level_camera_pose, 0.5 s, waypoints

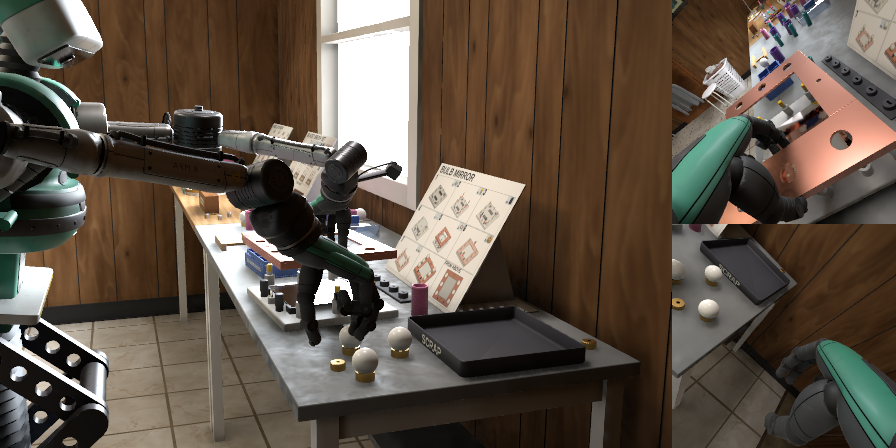R -1 307 882, 0 100 0, 89 0 45, 43, tips 15 18 124, 24 76 126, 6 76 125, -10 40 66, -21 39 60. L -5 321 1391, 0 100 7, 36 7 -93, 59, tips 16 -9 124, 24 -83 125, 6 -83 125, -10 -43 56, -22 -42 51. Base. Camera 1222, 0 19 98, 100 1 0
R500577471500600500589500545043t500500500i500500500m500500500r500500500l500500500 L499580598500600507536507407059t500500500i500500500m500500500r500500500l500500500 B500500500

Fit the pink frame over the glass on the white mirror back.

Rr500500499 L500591598499600509536508407045t501473496i499513499m500513497
